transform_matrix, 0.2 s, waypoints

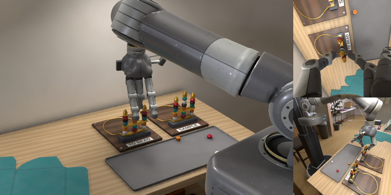R 716 -123 147, 0 0 -100, -92 40 0, 35, tips 0 -30 176, 30 120 161, 0 28 178, -30 122 160. Camera -307 724 782, 68 -60 -42, -65 -76 3
matrix: -0.402 -0.916 0.001 0.716 -0.916 0.402 -0.003 -0.123 0.002 -0.003 -1.000 0.147; gripper: 0.035; thumb: 0.000 -0.030 0.176; index: 0.030 0.120 0.161; middle: 0.000 0.028 0.178; ring: -0.030 0.122 0.160

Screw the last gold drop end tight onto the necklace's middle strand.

matrix: -0.320 -0.947 -0.002 0.710 -0.947 0.320 0.001 -0.123 0.000 0.002 -1.000 0.177; gripper: 0.048; thumb: 0.000 -0.036 0.176; index: 0.030 0.124 0.158; middle: 0.000 0.034 0.178; ring: -0.030 0.126 0.156
